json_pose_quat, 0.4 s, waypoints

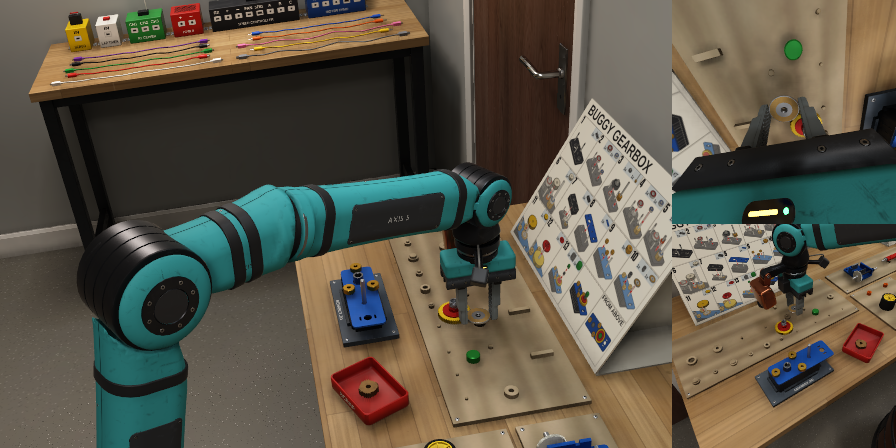R 652 -327 49, 0 0 -100, -49 87 0, 39. Camera -428 -597 928, 77 36 -53, 37 -93 -10
{"arm": {"position": [0.652, -0.327, 0.049], "rotation": [0.001, 0.251, -0.968, 0.000], "gripper": 0.039}}

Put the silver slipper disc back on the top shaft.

{"arm": {"position": [0.642, -0.242, 0.100], "gripper": 0.029}}
